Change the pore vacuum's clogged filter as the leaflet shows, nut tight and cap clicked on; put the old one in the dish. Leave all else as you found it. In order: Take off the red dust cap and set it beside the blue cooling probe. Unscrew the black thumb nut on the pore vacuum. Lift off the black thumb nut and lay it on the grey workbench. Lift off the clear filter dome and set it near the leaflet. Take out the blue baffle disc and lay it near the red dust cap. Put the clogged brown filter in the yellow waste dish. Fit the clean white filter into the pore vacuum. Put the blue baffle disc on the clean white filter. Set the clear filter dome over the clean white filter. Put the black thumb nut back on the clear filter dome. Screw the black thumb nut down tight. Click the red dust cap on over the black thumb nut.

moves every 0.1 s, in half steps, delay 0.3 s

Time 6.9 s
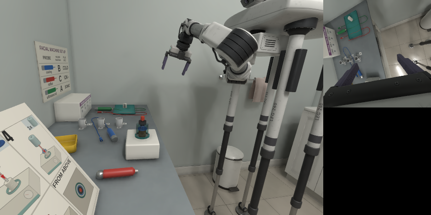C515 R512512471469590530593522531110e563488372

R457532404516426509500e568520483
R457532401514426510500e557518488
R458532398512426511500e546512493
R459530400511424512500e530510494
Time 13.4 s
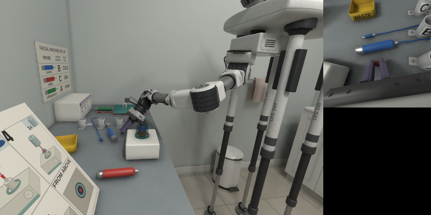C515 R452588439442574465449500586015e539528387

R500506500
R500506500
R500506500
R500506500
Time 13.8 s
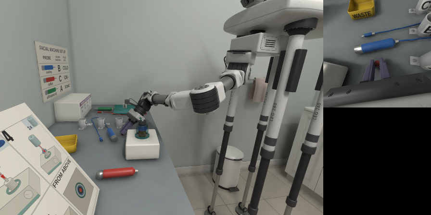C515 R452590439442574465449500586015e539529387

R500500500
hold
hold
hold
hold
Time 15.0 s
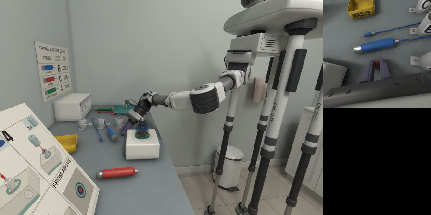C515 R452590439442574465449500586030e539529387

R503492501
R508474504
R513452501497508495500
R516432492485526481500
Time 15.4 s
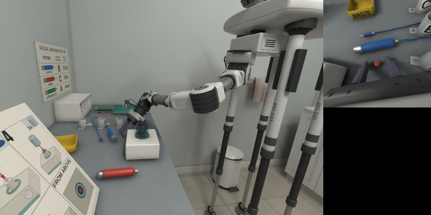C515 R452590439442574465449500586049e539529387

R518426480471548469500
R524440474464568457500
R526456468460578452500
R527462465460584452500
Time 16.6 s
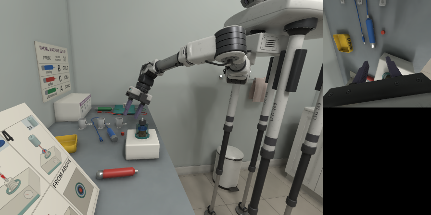C515 R466560423466592479585539536049e554480378

R526462468489600469500
R525462466491602470500
R527464465494604473500
R527468465498604475500
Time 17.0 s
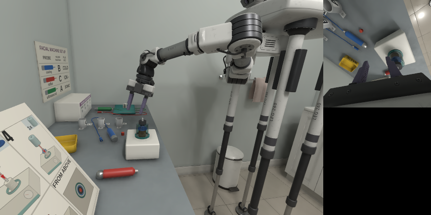C515 R472551416479597487591515462049e561476376

R526482468501600477500
R525506469504596481500
R519528475504580485500
R512538485503546491500
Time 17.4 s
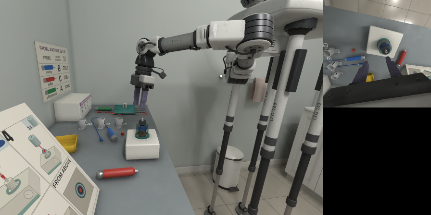C515 R478544408491600495540499408049e566478373

R504534495501516497500
R500518500500504500500
hold
hold
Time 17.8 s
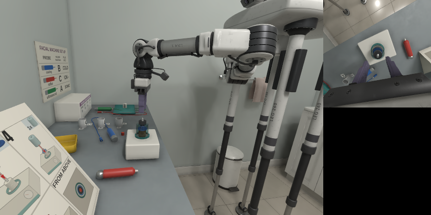C515 R482550403500600500493500400049e567485371

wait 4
R501516497
R502532496
R501538497
R500534500
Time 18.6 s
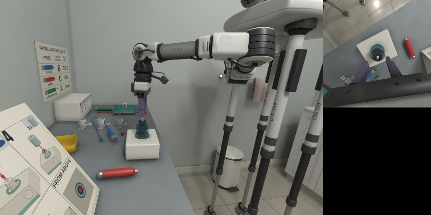C515 R482551403500600500493500400049e567486371

R500526500
R500516500
hold
hold
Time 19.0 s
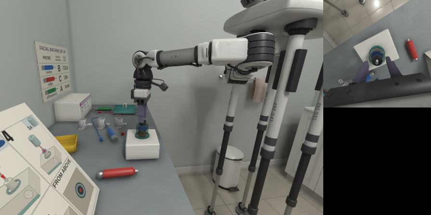C515 R482559403500600500493500400049e566490370

R500500500
hold
R500500500500500500460
R500500500500500500460
R500500500500500500460
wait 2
R500500500500500500464
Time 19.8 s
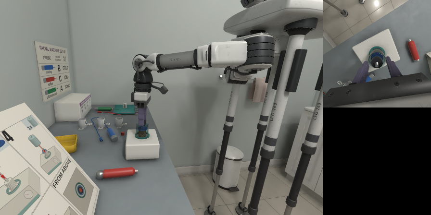C515 R482560403500600500493500400049e566490370

hold
hold
R500500500500492500500
R500500500500452500500
R500500500500408500500
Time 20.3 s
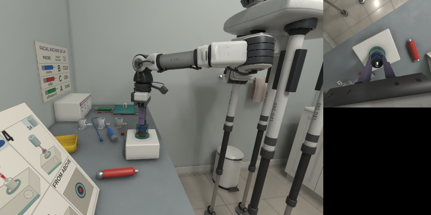C515 R482560403500600500492500400030e566490370

R500500500499388498500
R500500500499386498500
R500500500499384498500
R500500500499384498500
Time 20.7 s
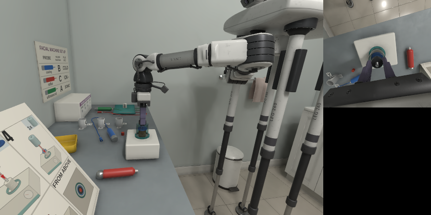C515 R482560403500600500538500408030e566488371

R500500500499386498500
R500500500499386498500
R500500500499384498500
R500500500501384497500
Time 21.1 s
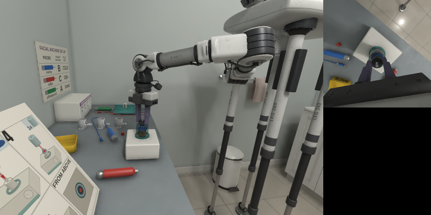C515 R482560403499600500595501470030e566484372

R500500500501384497500
R500500500499384498500e498500501
R500500500499386498500
R500500500500386500500
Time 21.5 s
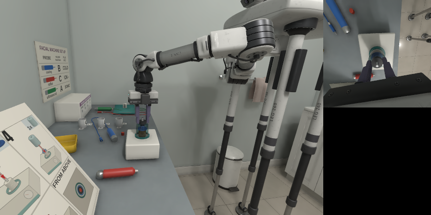C515 R482560403499600500584501554030e565478374

R500500500500384500500e499504498
R500500500500384500500e501514494
R500500500499386498500
R500500500499386498500e499504498
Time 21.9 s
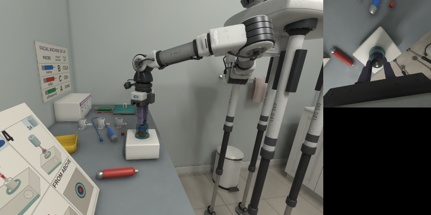C515 R482560403500600500513500599030e565479374

R500500500499384498500
R500500500499384498500e498490504
R500500500499384498500e500502500
R500500500499384498500e499508498
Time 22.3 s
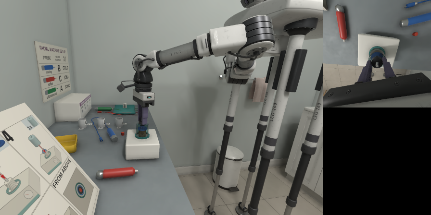C515 R482560403500600500433500574030e565479373

R500500500499386498500
R500500500499394498500
R500500500501432497500
hold
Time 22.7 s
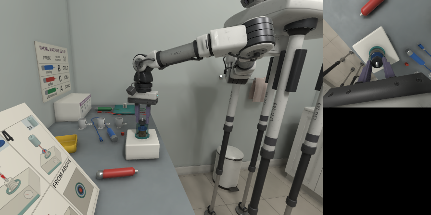C515 R482560403499600500400499496030e565478374

hold
hold
R500502500501500497510
R500502500501500497509
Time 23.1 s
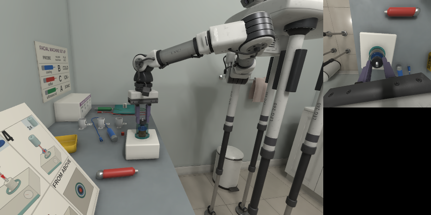C515 R482560403499600500410499457030e565476375

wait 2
R500500500500500500500
hold
R500498500500526500500
R500500500500572500500
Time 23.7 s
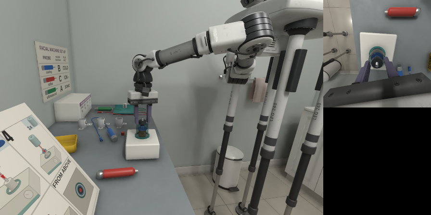C515 R482560403500600500410500457039e564476375

R500500500500604500500
R500500500500614500500
R500500500503616501500
R500500500503614501500
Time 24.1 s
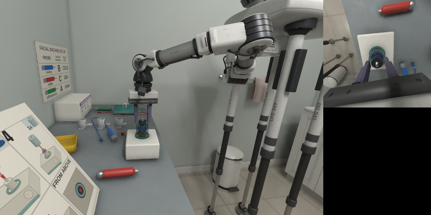C515 R482560403500600500400500491039e565479374

R500500500501614502500
R500500500498616501500
R500500500500616500500
R500500500500614500500
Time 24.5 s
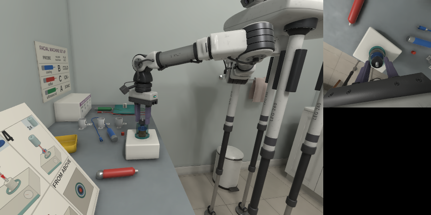C515 R482560403500600501429500570039e566484372

R500502500501614502500
R500500500501616502500
R500500500500616500500
R500500500500614500500
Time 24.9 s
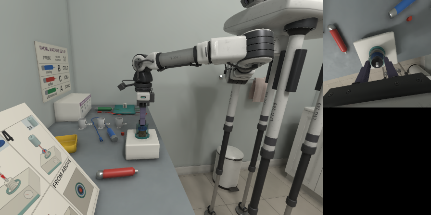C515 R482560403500600500508500600039e566488370

R500500500500614500500
R500500500500616500500
R500500500500616500500
R500500500502614499500
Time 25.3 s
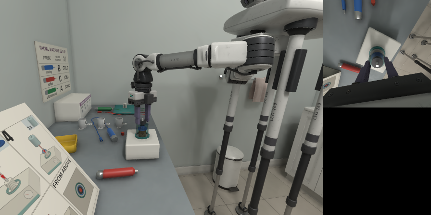C515 R482560403500600500581500558039e566492370

R500500500502614499500
R500500500501616502500
R500500500501616502500
R500500500500614500500
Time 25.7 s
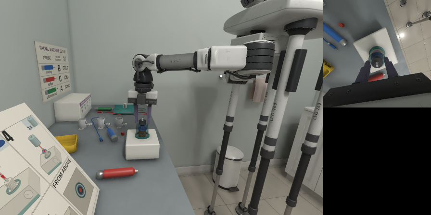C515 R482560403500600500597500475039e566495369

R500500500500614500500
R500500500500616500500
R500500500500590500500
R500500500500542500500
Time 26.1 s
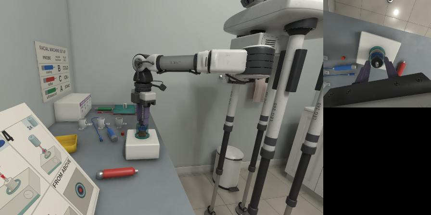C515 R482560403500600500543500410039e566497369

hold
hold
R500500500500500500461
hold
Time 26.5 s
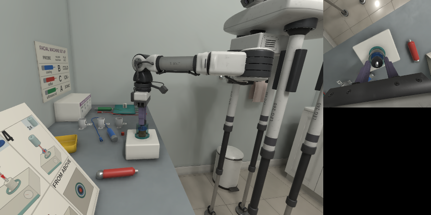C515 R482560403500600500492500400039e566498369

hold
hold
hold
hold
R499500498500492500500
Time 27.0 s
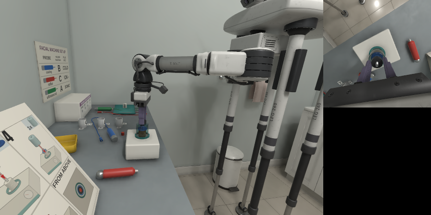C515 R482560403500600500492500400031e566498369

R499500498500452500500
R499500498500408500500
R499500498498388501500
R500500500497384499500e498496501
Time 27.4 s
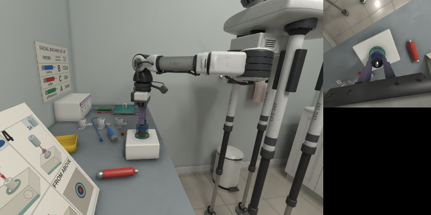C515 R482560403500600500507500400030e566498369

R500500500499384498500
R499500498499384498500
R499500498499384498500
R499500498499384498500
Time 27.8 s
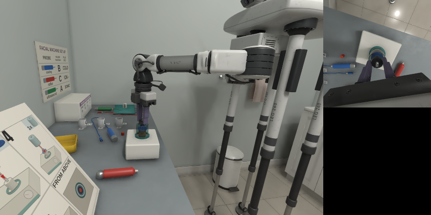C515 R482560403500600500580501441030e566496369

R500500500499386498500
R500500500499386498500
R500500500501384497500
R500500500501384497500
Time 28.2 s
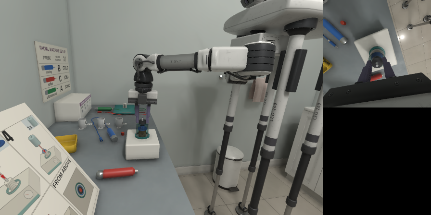C515 R482560403499600500597501523030e567493369

R500500500501386497500
R500500500501386497500
R500500500499384498500
R500500500500384500500
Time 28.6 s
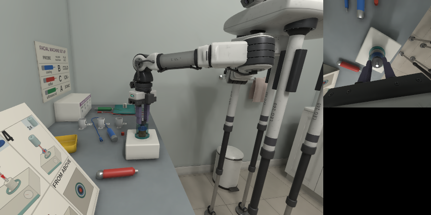C515 R482560403500600500545500589030e566489370

R500500500500384500500e499488503
R500500500499384498500
R500500500499386498500
R500500500499386498500
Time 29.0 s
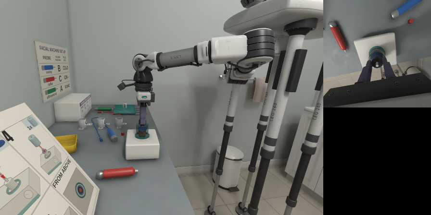C515 R482560403500600500460500592030e566486371

R500500500499384498500
R500502500499384498500
R500502500499386498500
R500502500501394497500
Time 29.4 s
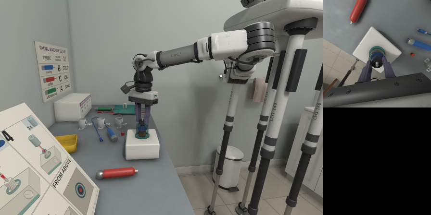C515 R482560403499600500404499528030e566481373

R500502500501432497500
hold
hold
hold
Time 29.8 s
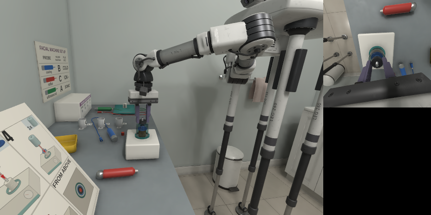C515 R482560403499600500409499458030e565476374

R500502500501500497510
R500502500501500497509
hold
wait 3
R500498500500526500500
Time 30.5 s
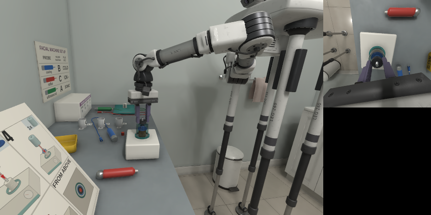C515 R482560403500600500410500456038e565476375

R500498500500572500500
R500500500501604502500
R500502500501614502500
R500500500500616500500
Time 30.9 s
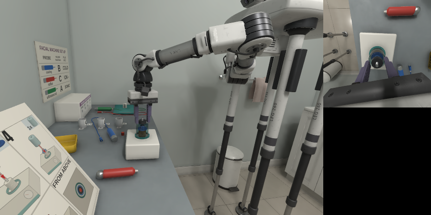C515 R482560403500600500407500463039e565476374

R500500500500616500500
R499500498501616502500
R501500497501614502500
R500500500500614500500
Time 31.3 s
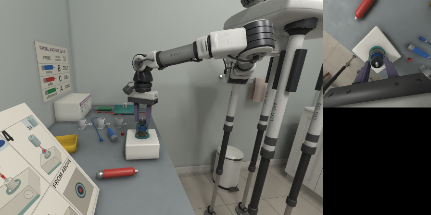C515 R482560403500600500415500553039e565483372

R500500500500616500500
R500500500500616500500
R500500500501614502500
R500500500501614502500
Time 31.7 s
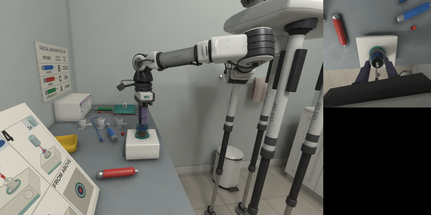C515 R482560403500600500487500599039e566487371

R500500500500616500500
R500500500500616500500
R500500500500614500500
R500500500500614500500
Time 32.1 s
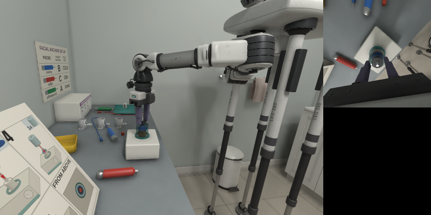C515 R482560403499600500567500574039e566491370

R500500500502616499500
R500500500502616499500
R500500500500614500500
R500500500501614502500
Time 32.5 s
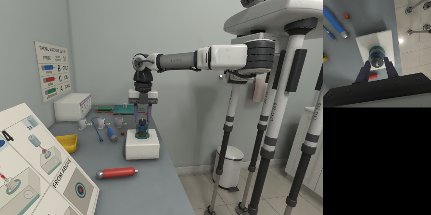C515 R482560403500600500600500496039e566494369

R500500500501614502500
R500502500500616500500
R500500500500616500500
R500500500500588500500
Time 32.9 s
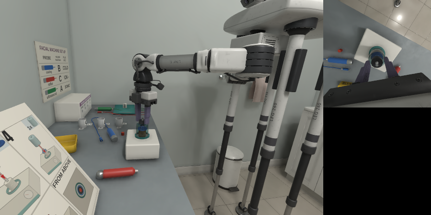C515 R482560403500600500561500421039e566497369

R500500500500542500500
hold
hold
R500500500500500500461
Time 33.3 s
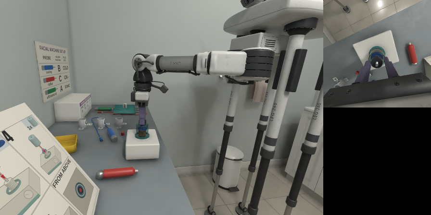C515 R482560403500600500494500400039e566498369

hold
hold
hold
hold
hold
